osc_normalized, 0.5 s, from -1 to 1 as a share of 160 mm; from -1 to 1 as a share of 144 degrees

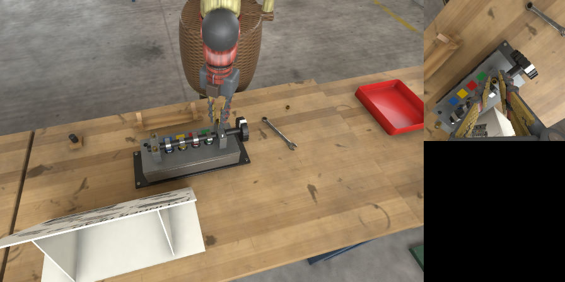R 550 57 150, 1 0 -100, 29 96 0, 19. Base. Camera 1027 107 705, -57 -8 -82, -14 99 -1

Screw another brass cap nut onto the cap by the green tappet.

[0.001, 0.003, -0.001, -0.004, -0.001, 0.449, 0.71, 0.000, 0.000, 0.000]
